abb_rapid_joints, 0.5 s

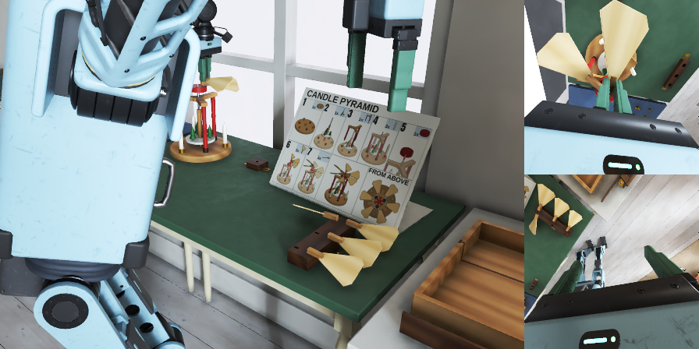R joints -1 126 36 118 -53 87 -137, 352 -320 456, 0 0 -100, 0 -100 0, 110. L joints 77 107 -71 99 95 -83 -61, 264 655 262, -2 3 -100, -81 -59 0, 9. Torso joints 486. Base. Camera 57 -886 613, 23 88 -41, 97 -25 0
T_ROB_R: MoveAbsJ [-1.0,125.6,35.9,117.6,-52.6,87.1,-137.1], vmax, fine, tool0;
T_ROB_R: g_MoveTo 110.0;
T_ROB_L: MoveAbsJ [77.3,107.5,-70.7,98.8,94.9,-82.5,-61.4], vmax, fine, tool0;
T_ROB_L: g_MoveTo 8.8;
Set_torso [486.4];
Set_base [0.0,0.0,0.0];

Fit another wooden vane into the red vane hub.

T_ROB_R: MoveAbsJ [-0.8,125.6,35.9,117.6,-52.6,87.2,-137.0], vmax, fine, tool0;
T_ROB_L: MoveAbsJ [79.1,107.1,-72.9,99.1,94.2,-81.8,-61.0], vmax, fine, tool0;
T_ROB_L: g_MoveTo 0.0;
Set_base [-0.2,0.1,0.0];
